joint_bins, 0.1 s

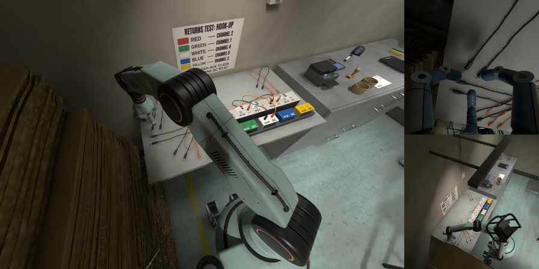R joints -29 49 59 -5 65 129, 556 312 929, 1 0 -100, -15 -99 0, 40, tips 0 -28 133, 24 14 133, -24 14 133. Torso joints 268. Base. Camera 39 189 1503, 51 -17 -85, -31 -95 0

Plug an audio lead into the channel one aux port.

129 135 118 130 135 126 61 128 132 128 124 126 128 131 126 128 128 128 128 128
